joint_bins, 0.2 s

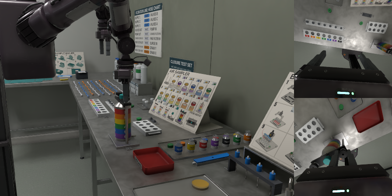R joints 125 43 -127 126 -66 13 16, 390 -177 212, 1 0 -100, -47 -88 0, 26. L joints -22 138 34 113 -72 41 144, 435 270 366, 0 0 -100, 0 -100 0, 110. Torso joints 838. Base. Camera 22 -1150 454, 42 88 -23, 90 -43 1

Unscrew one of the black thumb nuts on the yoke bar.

129 128 127 128 129 129 45 38 128 128 128 128 128 128 128 255 128 128 128 128
